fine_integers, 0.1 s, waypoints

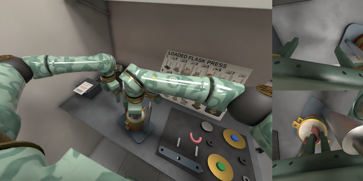R 356 128 133, 1 -1 -100, -92 -38 0, 15. L 443 310 98, 0 1 -100, -43 -90 -1, 102. Base. Camera 133 32 538, 64 27 -72, 39 -92 0
35571,12817,13276,26054,-17393,198,1530,44320,30983,9836,-30528,6934,-11,10156,0,0,0

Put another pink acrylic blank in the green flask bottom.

35571,12817,12276,26063,-17428,272,1013,44290,30897,9815,-30491,7094,-3,10156,79,44,-6
